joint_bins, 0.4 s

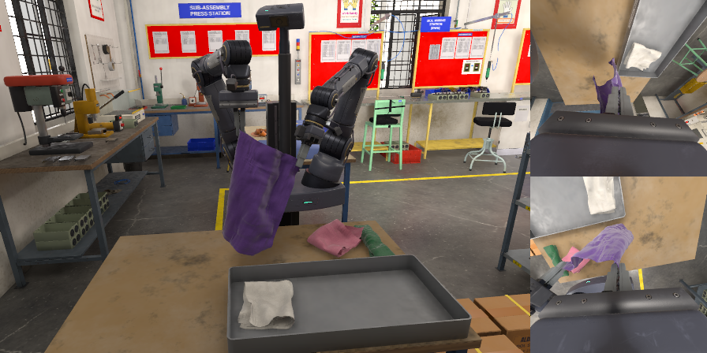R joints -8 11 15 78 -21 99 27, 414 -201 469, 0 0 -100, -13 -99 0, 2. L joints -34 14 2 108 -7 44 133, 403 -21 357, 25 -41 -88, 97 15 21, 2. Torso joints 579. Base. Camera 1437 -218 665, -95 8 -32, 9 100 -3

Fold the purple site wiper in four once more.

143 118 126 137 128 122 58 0 117 137 129 108 121 155 140 1 128 128 128 128
